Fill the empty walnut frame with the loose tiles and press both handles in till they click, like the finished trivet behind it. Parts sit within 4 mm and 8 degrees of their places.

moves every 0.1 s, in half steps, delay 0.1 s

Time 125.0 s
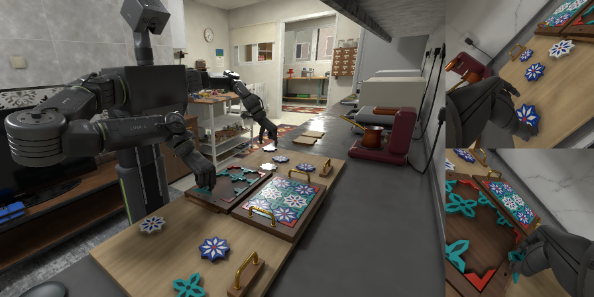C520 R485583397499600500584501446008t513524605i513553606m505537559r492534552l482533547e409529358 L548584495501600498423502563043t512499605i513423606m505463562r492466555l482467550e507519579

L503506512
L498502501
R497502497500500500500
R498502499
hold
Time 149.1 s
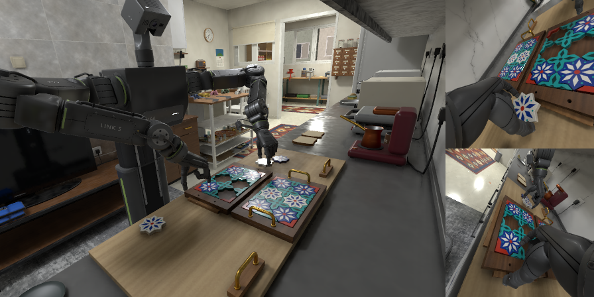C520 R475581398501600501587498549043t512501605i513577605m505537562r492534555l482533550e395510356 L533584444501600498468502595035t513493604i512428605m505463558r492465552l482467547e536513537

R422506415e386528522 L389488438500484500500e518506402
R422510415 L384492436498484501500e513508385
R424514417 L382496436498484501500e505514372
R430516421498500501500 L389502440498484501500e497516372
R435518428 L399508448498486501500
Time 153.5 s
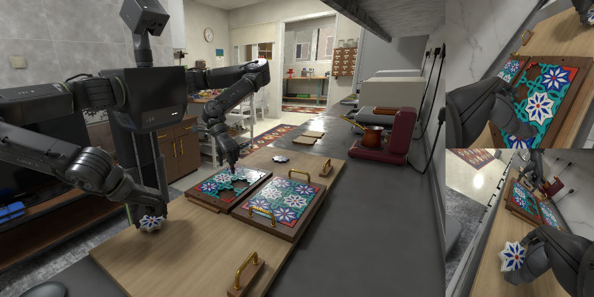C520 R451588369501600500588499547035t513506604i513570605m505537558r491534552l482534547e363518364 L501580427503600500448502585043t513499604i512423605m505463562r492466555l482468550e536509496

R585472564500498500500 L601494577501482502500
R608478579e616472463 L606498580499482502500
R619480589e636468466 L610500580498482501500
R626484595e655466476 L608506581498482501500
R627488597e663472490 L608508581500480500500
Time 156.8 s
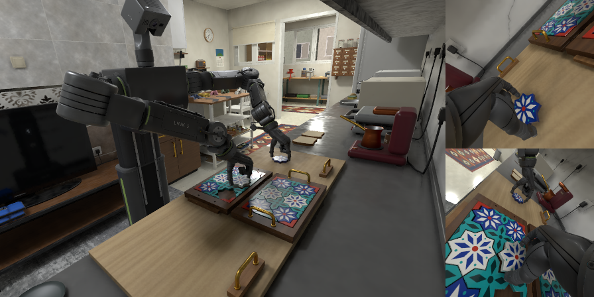C520 R510586412502600500587499550035t513506604i513570605m505537558r491534552l482534547e431513364 L555590466501600499423502564043t513499604i512423605m505463562r492466555l482468550e531517550

hold
hold
R496504501t499502500i500498500 L498502501t500495500i500504500
R496506501500502500500t500501500i500499500 L498504501
Rt500499500i500501500 Li500504500
Rt500498500i500502500 Lt500496500i500504500
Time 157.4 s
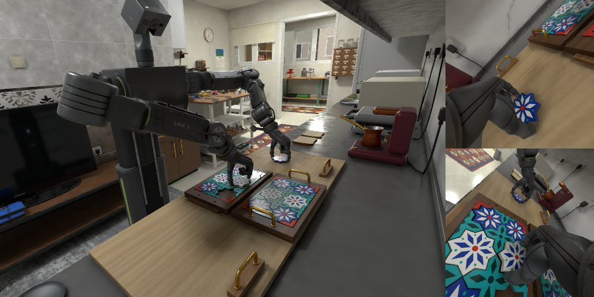C520 R510586412502600500587499549035t512506604i513571605m505537558r491534552l482534547e431513364 L555591466501600499423502564038t513496604i512426605m505463562r492466555l482468550e531517550

Rt500497500i500503500 Li500504500
Rt500496500i500503500 Lt499500500i500499500
R496494499t501495500i500504500 Lt500497500i500504500m500500499r500500499l500499499
R497484497t501495500 Lm500500498r500500498l500499498
R496470486500506500500t500498500i500502500m500500501r500500501l500500501 Lt501496500m500500497
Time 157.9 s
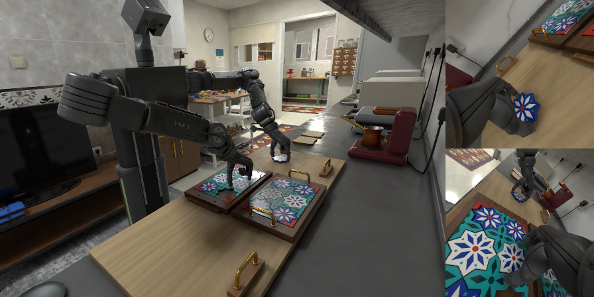C520 R510586412501600500587499549041t512502604i513575605m505537558r491534552l482534547e431513364 L555591466501600499423502564036t512494604i512428605m505463562r492466555l482467550e531517550

R497462472500512500500t500501500i500501500m500500502r500500502 Lt501496500i501504500m500500497r500500498l500500498
R494468448500522500500i500501500m500500503l500499502 L498494499r500500498
R495480425500530500500m500500503r500500502 L495484497t500496500m500500498r500499498
R493488405500538500500 L486472485
R492486392500544500500r500500502l501500501e455486485 L471464468500504500500
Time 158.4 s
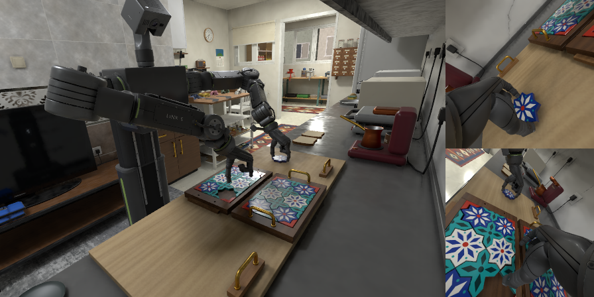C520 R509580404501600500592499539043t513501604i513577605m505537561r491534554l482533549e426510362 L555590466501600499423502564035t513493604i513429605m505463558r492466552l482467547e531517550

R493484388500546500500e460486488 L449468441500508500500
R493484386500546500500e464484491 L430476417500512500500
R495486386498546501500 L413482397500516500500
R494488384498546501500 L403482383500518500500e534484377
R493492386500546500500 L395484377500520500500e526486365
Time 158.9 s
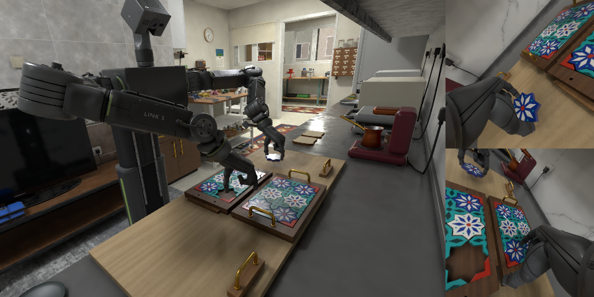C520 R509576380501600500600499506043t513501604i513577605m505537562r491534556l482533550e417508359 L545584453501600499427502569035t513493604i513429605m505463558r492465551l482467547e535514540

R493494386500546500500 L394486375500518500500e517490355
R491498387500548500500 L393490377500518500500e504496352
R493496388498548501500 L395490377498518501500e495494356
R493502388498546501500 L395498379498520501500e482500356
R496502389498546501500 L395502379498520501500e471506359
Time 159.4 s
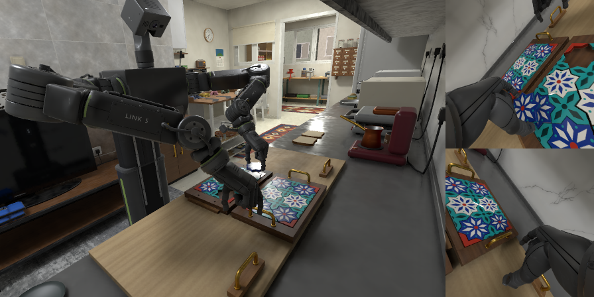C520 R507575355500600500596500471043t513501604i513577605m505537562r491534556l482533550e413509358 L522581426501600500438501578034t513493604i513429605m505463558r492465551l482467547e538513509

R495508396500544500500 L402510387498518501500e461510368
R496510406500540500500 L411514397498516501500
R495512427498530501500 L431514419498512501500
R497512449498522501500 L450514443498510501500
R500510475 L473512470
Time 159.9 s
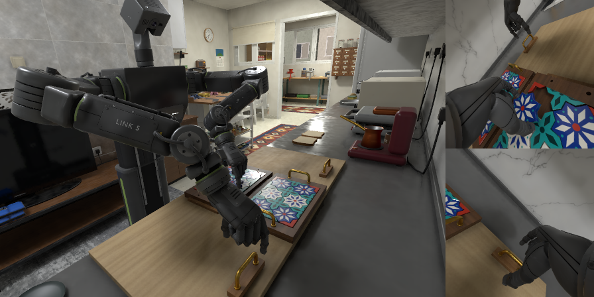C520 R506576332500600501582501443043t513501604i513577605m505537562r491534556l482533550e416510359 L502582401501600499448501586034t513493604i513429605m505463558r492465551l482467547e531516481

hold
R501500502
hold
hold
hold
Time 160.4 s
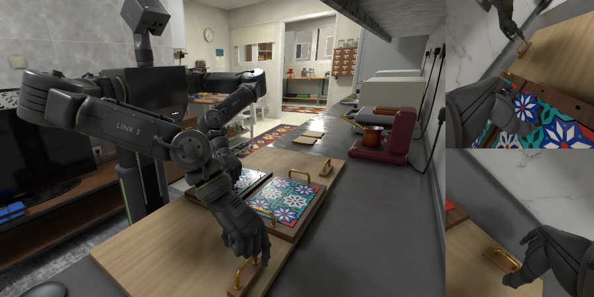C520 R506577328500600500579500439043t513501604i513577605m505537562r491534556l482533550e417511359 L498584397501600499450501587034t513493604i513429605m505463558r492465551l482467547e528517477

hold
L502500506
R502500506 L504500507
hold
hold
R499500504
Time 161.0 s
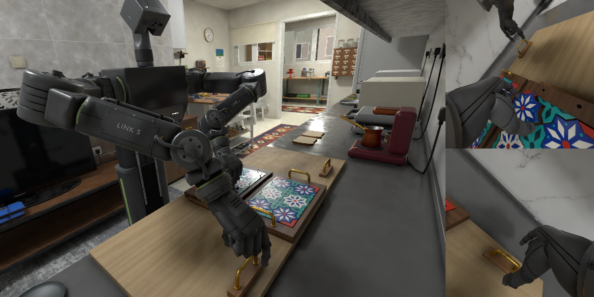C520 R506577329500600500579500439043t513501604i513577605m505537562r491534556l482533550e417511359 L499584398501600499450502587034t513493604i513429605m505463558r492465551l482467547e529517478

Lt501496500i499504500
hold
R499502504t500504500i500496500 L499502502
R502510506t500510500i500491500 L497504503
R502516506499502498500t500511500i500489500 L497508503
R501522504t500510500i500489500 L497510503
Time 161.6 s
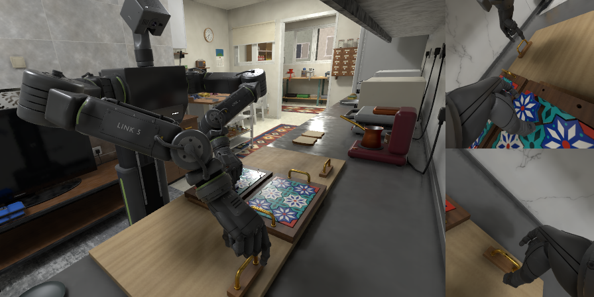C520 R506578329500600500579500439037t513505605i513573605m505537562r491534556l482533550e418511359 L499584397501600499450502587034t514493605i512429605m505463558r492465551l482467547e529517478

R501522504t500509500i500488500 L499510502
R499520504t500509500i500489500 L499508502
R499514504t500509500i500494500 L501506502
Rt500500499i500497500
Rt500502499i500494499m500500499r500500498l500500499
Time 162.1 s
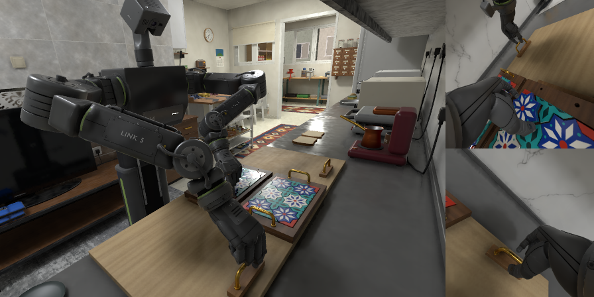C520 R507582329500600500579500438014t513520605i513557606m505537562r491534556l482533550e418513359 L498586397501600499450501587034t514493605i512429605m505463558r492465551l482467547e528519477

Rt500503500i500498500m500500501r501500500l500500501
Rt500503501m500500501l500500501 Lt499496500i501504500
Rt500503500r500500501
Rt500503499i501494499m500500499r500500499l500500499 L499502504t499498500i500503500
R501504502499498502500t500504500i500495500m499500500r499500500l500500499 L499504504502504499500t501500500i500501500
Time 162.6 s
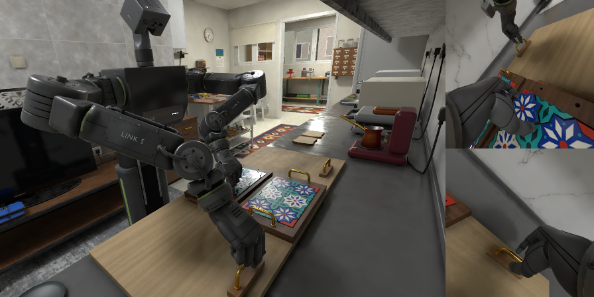C520 R507582329500600500579500438010t513523605i513554606m505536563r492534556l482533551e418514359 L499586397501600499450501587034t513493605i512429605m505463558r492465551l482467547e528519477

Rt500504500i501495500 L499506504502506499500t501501500i500499500
Ri500496500 Lt501501500i500498500
R499502502t500504500i501495500 Lt500502500i499497500
Rt500504500i501495500m501500500 Lt500503500i500497500
Rt500504500 L499498502t500505500i500496500
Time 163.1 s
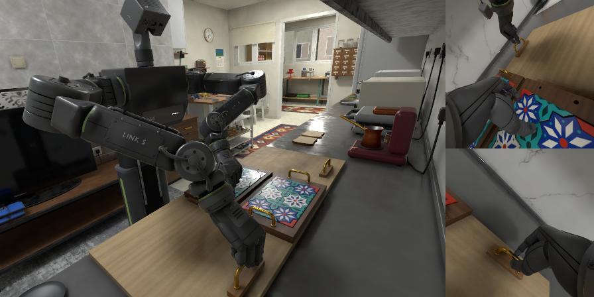C520 R507583329499600500579500439001t513528604i514547606m505536563r491534555l482533550e419514359 L499586398501600500453501588037t514495604i512427605m505463558r492465551l482467547e528519478

Rt500502499i500496498m500500499 L499492502t500503500
Rt500503499i500495498m500500498r500500498l500500499 L503480505m500500502r500500502l500500501e503478503
Rm500500497l501500498 L517468510500498500500t499500500m500500504r500501502e508466514
Rm500500497r500500497 L536464517500496500500t499500500i501500500r500501503l501501502
Rl501501498 L559472528500492500500r500500502l501500501
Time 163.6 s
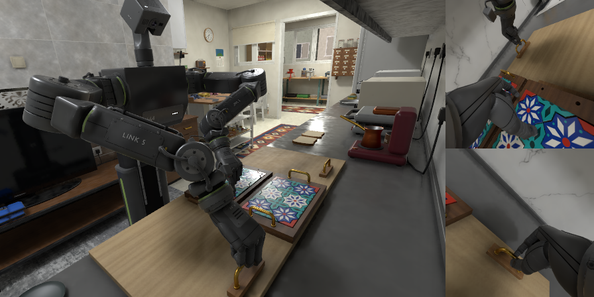C520 R507583329499600500579500439000t513528604i514545606m505537561r491534554l482533549e419514359 L499583398501600500452501588043t513499604i512423605m505464559r492466553l482467548e529516478

R499498502 L578484537500490500500m500500501r500500502l501500501
R499490502 L597488545500486500500m500500501l500500501
R498478509500496500500 L606486548500486500500e525478570
R494462522500488500500m500500499r500501499 L610484549500484500500
R484454541500474500500e469470494 L610484549500484500500
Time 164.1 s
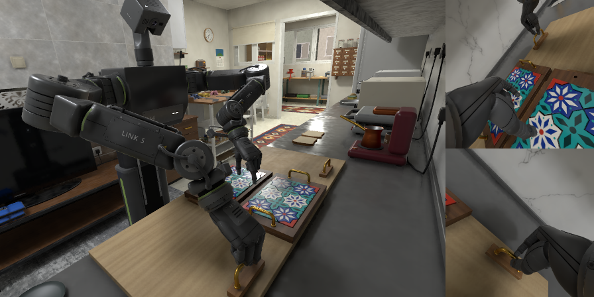C520 R507581329499600500580500439000t513528604i514545606m505537559r491534552l482534547e418513359 L516578405501600500446501584043t513499604i513423605m505463562r492466555l482467550e535513491

R476460564500456500500 L610486549500484500500
R467474585500442500500 L610488549499486498500
R461484603500430500500 L611492551499486498500
R457486613502422499500 L610492549500486500500
R457490617502418501500 L610494549500484500500e504492545
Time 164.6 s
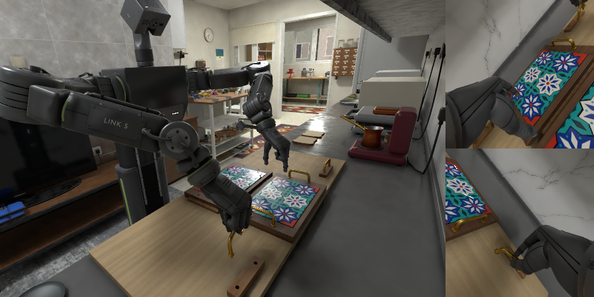C520 R502574342500600499595500468000t513528605i514545606m505537558r491535552l482534547e408509357 L541575415501600499437501577043t513499604i513423605m505463562r492466555l482467550e538510506

R455494619502416501500 L610496549500484500500
R455498619502416501500 L610500549501484498500
R456502621502416501500e481510499 L610502549502484499500
R455506619502416501500e496514499 L610504549500486500500
R457510617502418501500e502512499 L606506548500486500500
